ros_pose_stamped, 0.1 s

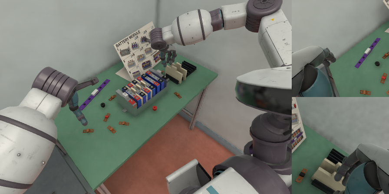R 803 -213 185, -2 -2 -100, 26 -97 1, 21, tips 21 37 153, 34 79 155, 9 79 155. L 600 381 329, 1 0 -100, -99 -15 -1, 119, tips 21 36 139, 30 -151 139, 6 -151 140. Base. Camera 102 331 850, 58 -32 -75, -50 -87 -2
right_pose: {position: {x: 0.8028, y: -0.2134, z: 0.1848}, orientation: {x: 0.991, y: 0.132, z: -0.010, w: 0.007}}
right_gripper: {position: 0.0210}
right_thumb: {thumb_x: 0.0213, thumb_y: 0.0374, thumb_z: 0.1531}
right_index: {index_x: 0.0337, index_y: 0.0787, index_z: 0.1549}
right_middle: {middle_x: 0.0090, middle_y: 0.0789, middle_z: 0.1545}
left_pose: {position: {x: 0.5995, y: 0.3811, z: 0.3290}, orientation: {x: -0.758, y: 0.652, z: -0.003, w: 0.003}}
left_gripper: {position: 0.1190}
left_thumb: {thumb_x: 0.0212, thumb_y: 0.0360, thumb_z: 0.1390}
left_index: {index_x: 0.0302, index_y: -0.1511, index_z: 0.1391}
left_middle: {middle_x: 0.0059, middle_y: -0.1511, middle_z: 0.1400}
base: {forward: 0.0000, left: 0.0000, turn_left: 0.000}

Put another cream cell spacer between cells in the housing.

right_pose: {position: {x: 0.8127, y: -0.2703, z: 0.1815}, orientation: {x: 0.991, y: 0.133, z: -0.006, w: 0.002}}
right_gripper: {position: 0.0209}
right_thumb: {thumb_x: 0.0214, thumb_y: 0.0377, thumb_z: 0.1532}
right_index: {index_x: 0.0336, index_y: 0.0788, index_z: 0.1548}
right_middle: {middle_x: 0.0090, middle_y: 0.0790, middle_z: 0.1545}
left_pose: {position: {x: 0.5999, y: 0.3807, z: 0.3289}, orientation: {x: -0.758, y: 0.652, z: -0.003, w: 0.003}}
left_middle: {middle_x: 0.0060, middle_y: -0.1513, middle_z: 0.1393}
base: {forward: -0.0001, left: 0.0001, turn_left: 0.000}
